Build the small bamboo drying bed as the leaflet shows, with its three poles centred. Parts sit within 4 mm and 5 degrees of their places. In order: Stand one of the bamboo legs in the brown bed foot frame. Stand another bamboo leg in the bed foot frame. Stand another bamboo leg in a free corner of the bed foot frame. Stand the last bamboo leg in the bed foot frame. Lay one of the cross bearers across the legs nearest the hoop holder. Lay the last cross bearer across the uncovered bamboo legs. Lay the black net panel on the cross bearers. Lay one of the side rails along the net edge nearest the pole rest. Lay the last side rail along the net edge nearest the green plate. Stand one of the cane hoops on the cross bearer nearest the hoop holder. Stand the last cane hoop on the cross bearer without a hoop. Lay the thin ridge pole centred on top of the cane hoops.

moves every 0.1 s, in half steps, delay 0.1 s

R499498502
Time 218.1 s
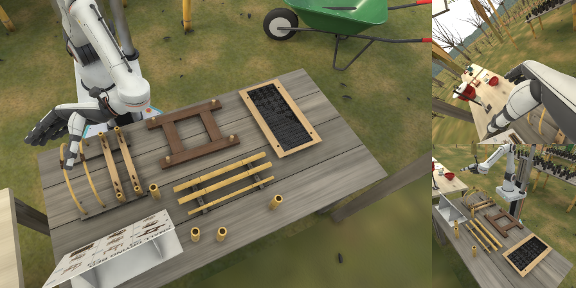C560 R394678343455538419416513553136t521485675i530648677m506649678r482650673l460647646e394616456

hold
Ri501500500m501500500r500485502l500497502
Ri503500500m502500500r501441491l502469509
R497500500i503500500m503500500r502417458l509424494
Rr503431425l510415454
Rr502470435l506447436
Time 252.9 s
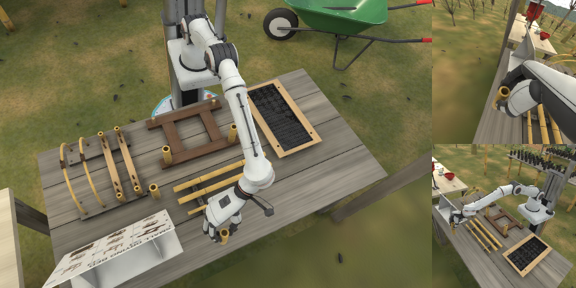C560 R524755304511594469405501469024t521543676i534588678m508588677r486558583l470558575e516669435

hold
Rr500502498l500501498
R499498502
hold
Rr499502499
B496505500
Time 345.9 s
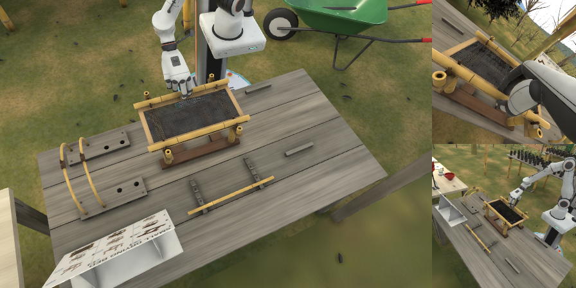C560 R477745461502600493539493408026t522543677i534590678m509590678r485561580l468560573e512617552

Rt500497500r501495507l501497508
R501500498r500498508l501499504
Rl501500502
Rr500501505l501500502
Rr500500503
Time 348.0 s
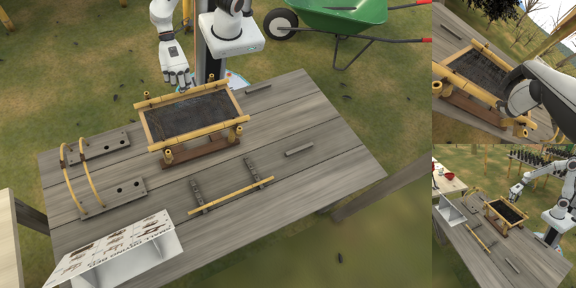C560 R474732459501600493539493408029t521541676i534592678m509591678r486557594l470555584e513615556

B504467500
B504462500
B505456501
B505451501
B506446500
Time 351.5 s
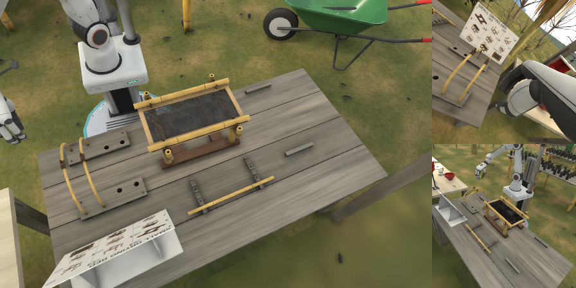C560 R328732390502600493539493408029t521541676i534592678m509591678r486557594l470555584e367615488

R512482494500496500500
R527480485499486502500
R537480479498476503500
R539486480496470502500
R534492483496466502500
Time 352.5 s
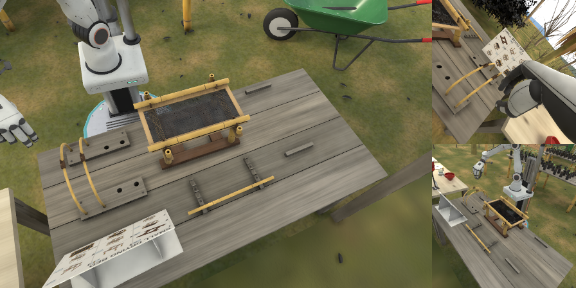C560 R341726381501599489576492435029t521541676i534592678m509591678r486557594l470555584e365616480

R527498485496466502500
R527500485497466500500
R527502485497466500500
R525502484496466502500
R527502485496466502500
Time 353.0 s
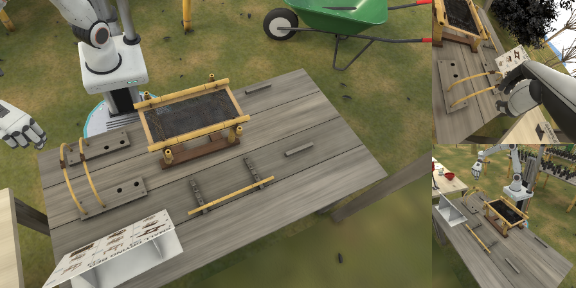C560 R350726376503599485594492468029t521541676i534592678m509591678r486557594l470555584e362620472

R526502487496466502500
R526502487498468503500
R527502485498466503500
R527504485496466502500
R527506485496466502500
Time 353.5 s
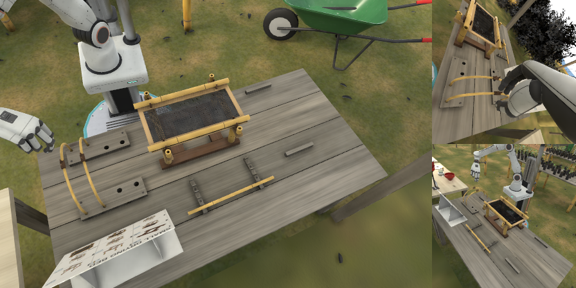C560 R356726372505599484600495497029t521541676i534592678m509591678r486557594l470555584e361623463

R526506487496466502500
R526508487496466502500
R524508486498468503500
R528514484498466503500
R528518484496470502500
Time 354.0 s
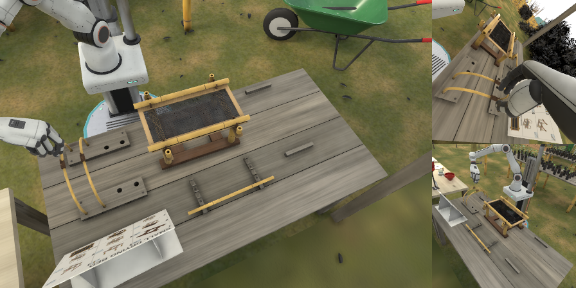C560 R364729367508598482594498533029t521541676i534592678m509591678r486557594l470555584e362629453

R521520489496480502500
R511516496499490502500
R504510501
R502504501
hold
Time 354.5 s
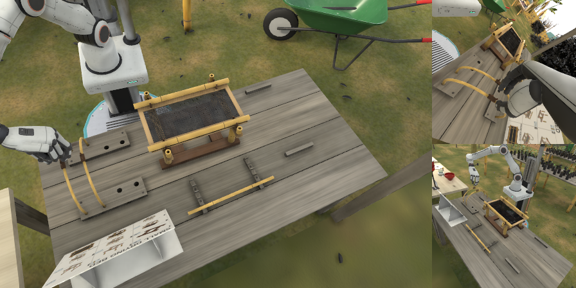C560 R367734365509598482591499542029t521541676i534592678m509591678r486557594l470555584e363631449

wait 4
R499498504
hold
hold
hold
R500510503
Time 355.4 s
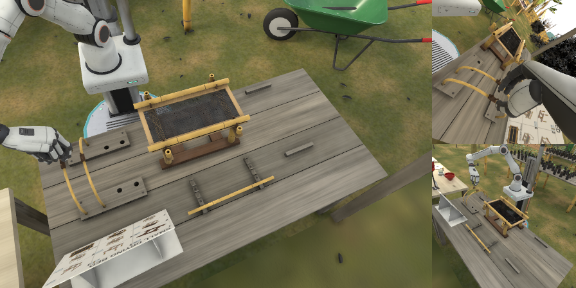C560 R367734365509598482591499542029t521541676i534592678m509591678r486557594l470555584e363631450

R501522506
R501532506498500499500
R499536504t500502500i500498500m500498500
R499536504t500503499m500497499
R500532503t500501500i500498500m500497500
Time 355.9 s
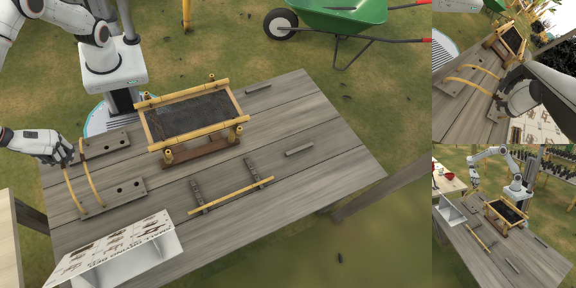C560 R367742366510598481591499542027t522542676i534591678m509590678r486557594l470555584e362633447

R500524503t500503501i500495500m500495500
R500516503t500502501i500495500m500495500
Rt500504500i500495500m500494500
Rt500506500i500495500m500495500
Ri500495500m500495500
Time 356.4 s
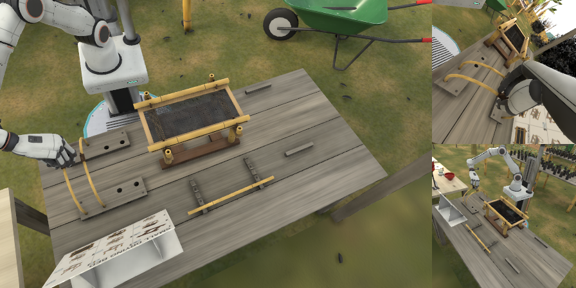C560 R367747366510598481591499542015t522547677i534583678m509582678r486557594l470555584e361634446

R500498503t499500500i500494500m500499500
Rt500506498i500497499m500497498
Rt501517494i499494497m499493496r500500497l500501497
Rt502527491i498491496m499489495r500500496l501500496
R500490503t503528490i497488495m499488494r500500496l501501496
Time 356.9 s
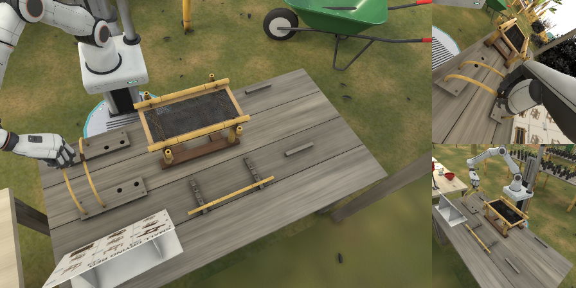C560 R367747366509598481591499542011t521549676i534581678m509581678r486557592l470556583e361634446

R500480503t503526491r500500496l501501496
R499470502m499487494r500500496
R502460501r500501496l500501497
R503438505r500501496l500501497
R507418508
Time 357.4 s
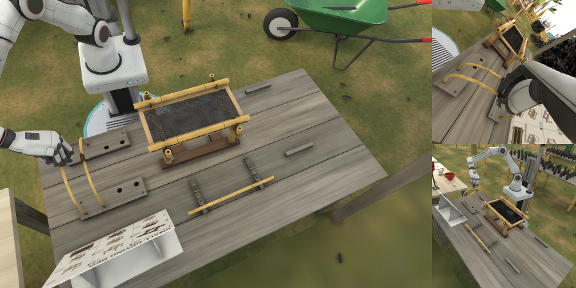C560 R367739366510598481591499542010t521549676i533581678m509581678r486558586l470557577e363631450

R517404514m499488495r500501496l500501497
R531406522
R545410530
R556418539r499502498l500501498
R565428544503502500500
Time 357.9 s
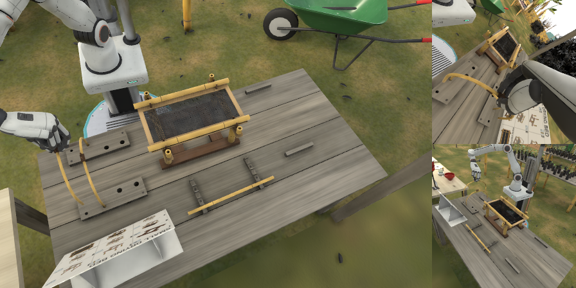C560 R377712372509598481591500542010t521549676i533581678m509581678r486559581l469559573e369622463

R571438549
R577446554
R579454555
R582462554501502498500
R583468556
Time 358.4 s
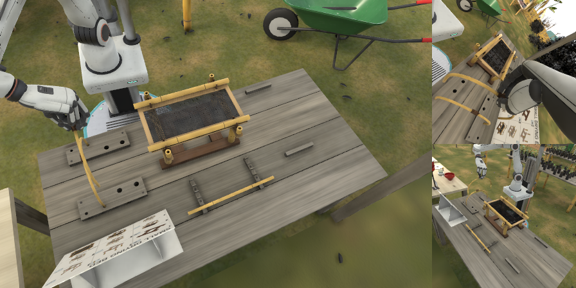C560 R398698386508598481591501540010t521549676i533581678m509581678r486560580l469560572e377615481

R584472559
R587476558
R587482558
R585486557502502497500
R588488559
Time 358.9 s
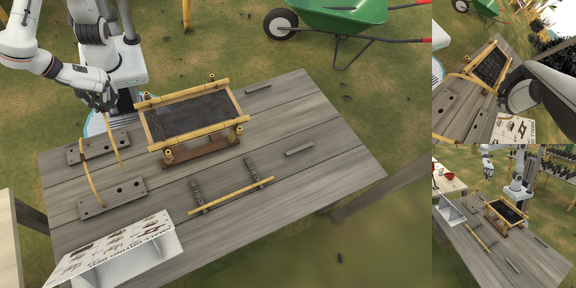C560 R419693399507598481592501540010t521549676i533581678m509581678r486560580l469560572e380613497

R587492558
R589496558
R589498555
R580502550500502497500
R565506541
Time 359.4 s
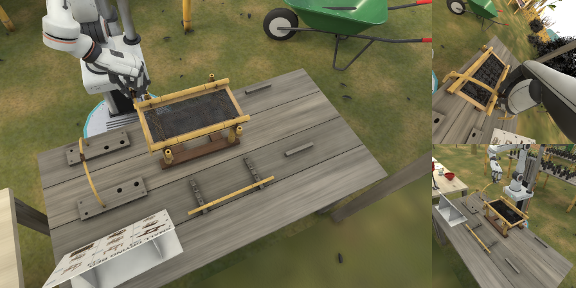C560 R444691414507598481592501539010t521549676i533581678m509581678r486560580l469560572e377613506

R542508528
R524506514
R511504506
hold
hold
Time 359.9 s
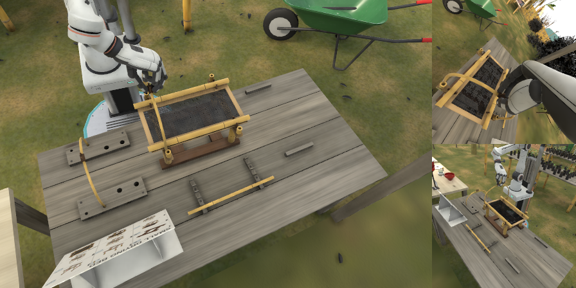C560 R453693419507598481592501538010t521549676i533581678m509581678r486560580l469560572e377613507

hold
hold
hold
R498500499
hold
hold
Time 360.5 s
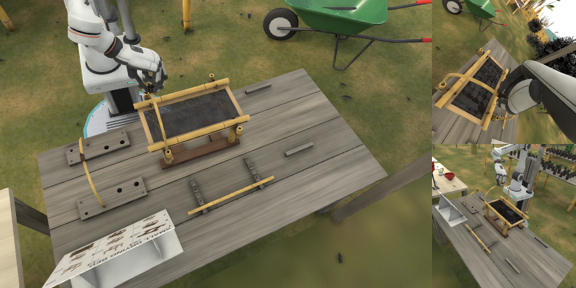C560 R453693419508598481592500538010t521549676i533581678m509581678r486560580l469560572e377613507

R497498500
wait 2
R497504500498498499500
R496508502
R494510501500498497500
R494510501498498496500
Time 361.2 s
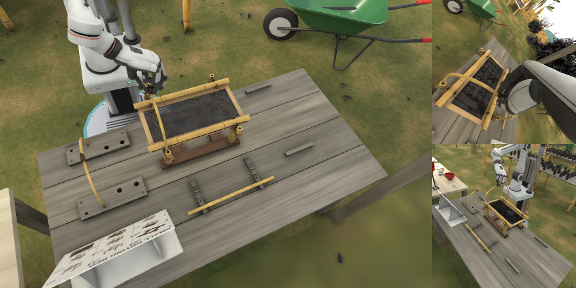C560 R452695419510598481592499540010t521549676i533581678m509581678r486560580l469560572e377613507

R494510501
R497510500
R498510499
R499510502
R499510502
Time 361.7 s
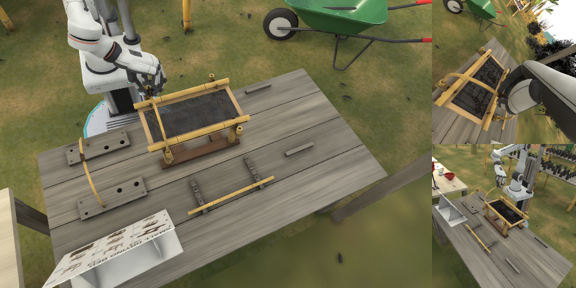C560 R452698419510597480592498540010t521549676i533581678m509581678r486560580l469560572e377613507

R497510500
R497510500
R499510502
R499510502
R497510500
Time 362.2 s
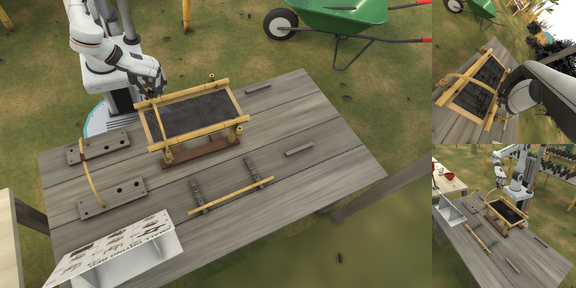C560 R452701419510597480592499540010t521549676i533581678m509581678r486560580l469560572e377613506

R497510500
R500510500
R500508500
R497508500
R497510500
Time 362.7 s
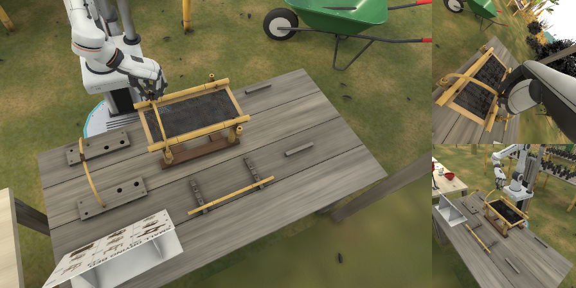C560 R452704419510597480592499540010t521549676i533581678m509581678r486560580l469560572e377613505

R499510502
R499508502
hold
R497502500
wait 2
R499500502500498500500t502518494i499492497m499491496
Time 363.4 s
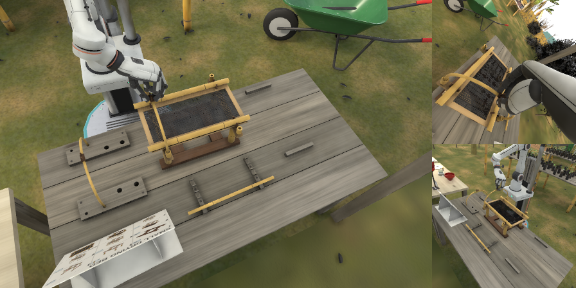C560 R452706419510597480592499540010t521549676i533581678m509581678r486560580l469560572e377613505

Rt500505499i500498499m500497499
Rt500499500i500501500m500501500
Rt500499500m500501500
R498500499t500499500i500502500m500502500
Rt500498500i500502500m500502500
Rt500494500i500507500m500509500r500499502l500499502
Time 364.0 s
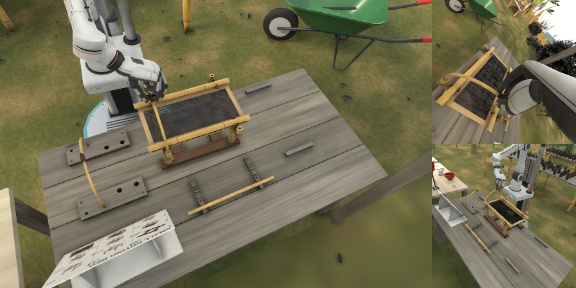C560 R452706419510597480591499541016t521546677i534584678m509583678r486560580l469560572e378613505

Rt500493500i500508500r500499505l501498505
Rt500497500i500506500r500499505l502496506
Rr500498509l501499505
R499488502l500500505
R499474502r500499507l500500504
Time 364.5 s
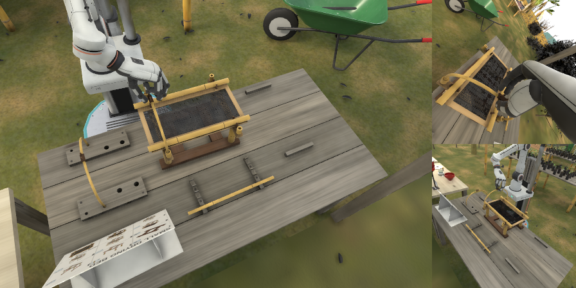C560 R452705419510597480591499541029t521541677i534591678m509591678r486557590l469557580e378613505

R497456500r500500503
R496440499r500500502l501500502
R489436494r500500501l501500502
R480446487
R463460476l500499501
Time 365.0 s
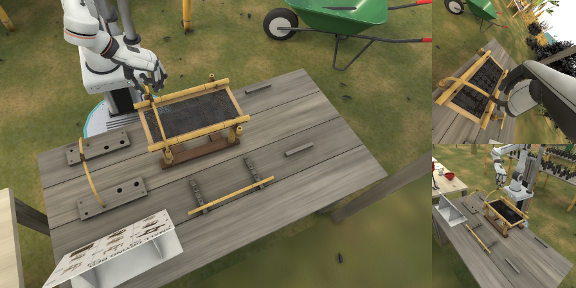C560 R449689417511597480591498541029t521542677i534591678m509591678r486557594l470556584e377613508

R449474465l500499501
R434492455
R424508448
R419522444500500503500
R419532444
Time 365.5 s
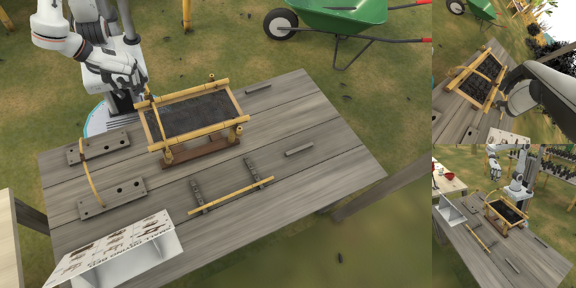C560 R432689406511597480591498541029t521542677i534591678m509591678r486557594l469555585e379613501

R421538445502500504500
R421542445
R424546448
R424552450
R429554451
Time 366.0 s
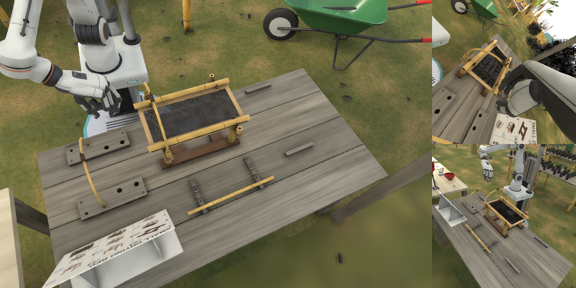C560 R411701392511598481591498541029t521542677i534591678m509591678r486557594l469555585e379614486

R430558453
R434560455499498504500
R435564456
R438568459
R441572461
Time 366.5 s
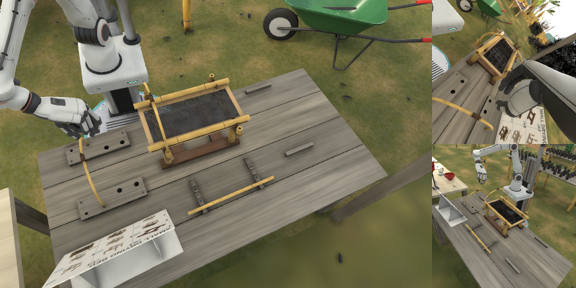C560 R391719378510598482591498542029t521542677i534591678m509591678r486557594l469555585e374619468

R451572469
R465566477
R480550487
R491532495
R497516500499500502500
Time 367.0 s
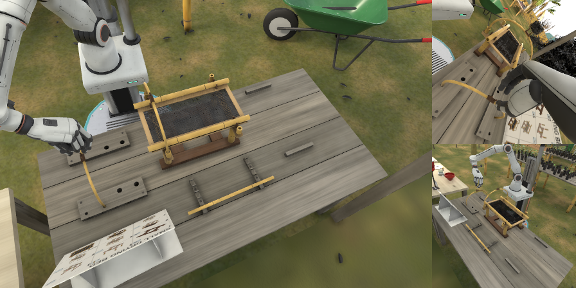C560 R384733373510598482591499542029t521542677i534591678m509591678r486557594l469555585e370625458

hold
hold
hold
hold
hold
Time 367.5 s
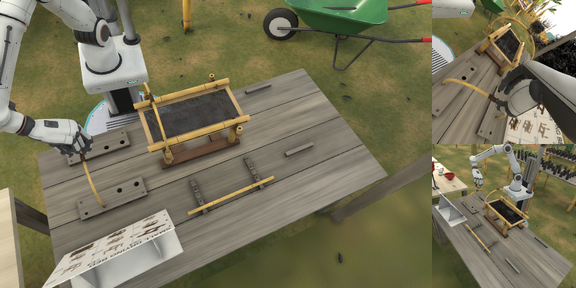C560 R384734373509598482591499542029t521542677i534591678m509591678r486557594l469555585e370625457

R500498503
R502498504
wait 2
R499500502
R499510502
R500520503
